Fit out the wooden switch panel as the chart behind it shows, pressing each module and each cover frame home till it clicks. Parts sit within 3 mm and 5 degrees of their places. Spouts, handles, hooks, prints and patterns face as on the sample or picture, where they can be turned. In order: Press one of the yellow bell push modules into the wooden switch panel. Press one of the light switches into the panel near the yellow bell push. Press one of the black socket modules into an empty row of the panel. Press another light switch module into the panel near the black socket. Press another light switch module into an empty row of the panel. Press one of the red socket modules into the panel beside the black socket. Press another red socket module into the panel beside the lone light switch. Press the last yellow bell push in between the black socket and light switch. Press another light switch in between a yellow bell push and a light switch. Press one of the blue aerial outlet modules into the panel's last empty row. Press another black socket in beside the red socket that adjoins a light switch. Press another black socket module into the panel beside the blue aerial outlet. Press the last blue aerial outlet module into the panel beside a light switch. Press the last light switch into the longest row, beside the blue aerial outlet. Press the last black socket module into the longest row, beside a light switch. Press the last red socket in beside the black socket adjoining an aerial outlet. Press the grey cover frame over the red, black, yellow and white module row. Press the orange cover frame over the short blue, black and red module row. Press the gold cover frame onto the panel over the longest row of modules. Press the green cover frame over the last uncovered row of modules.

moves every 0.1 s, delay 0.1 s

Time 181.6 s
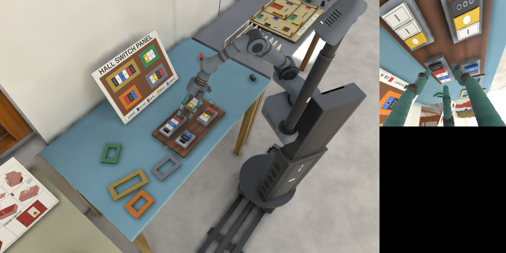C556 R497794475459587471588528462064e577699505

R547501536501503496500e533486521
R546501536501503496500e535488521
R547501537502503496500e535489519
R546501536502503496500e534489517
R546501536501502497500e532487517
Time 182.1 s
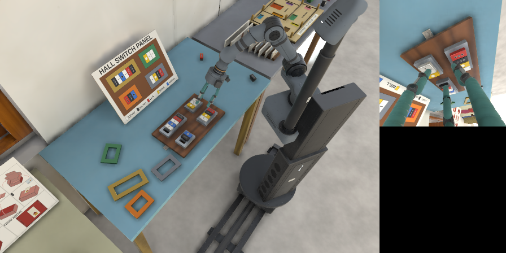C556 R523794495463590476587525457064e596692515

R546501536501502497500e534490517
R546501537501503496500
R547500537501503496500
R546501536501503496500
R546502536501503496500
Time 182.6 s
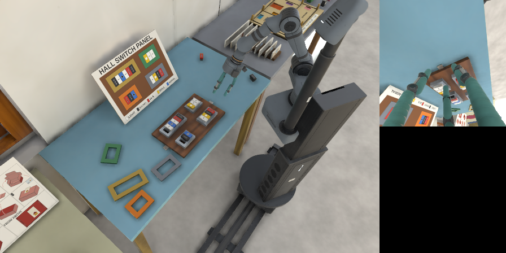C556 R548794515466592480586522453064e615687524

R547501537501503496500
R547500537501503497500
R546501536501503497500
R545501536502503496500
R545501536502503496500
